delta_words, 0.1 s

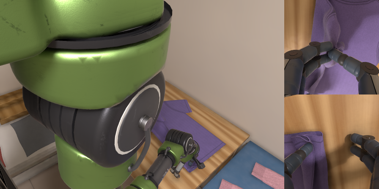R 209 798 512, 1 100 0, -81 0 -59, 64, tips 0 -41 145, 12 40 147, -12 40 147. L 91 715 801, 0 100 0, 70 0 71, 0, tips 0 3 139, 12 -7 143, -12 -6 143. Base. Camera 819, 3 63 78, 100 -5 0

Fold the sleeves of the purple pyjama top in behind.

R right 0 tipaway 0 open 1t500500501m500501500 L left 28 up 10 near 24 tipaway 0t500482489i500518491m500517491 B500500500
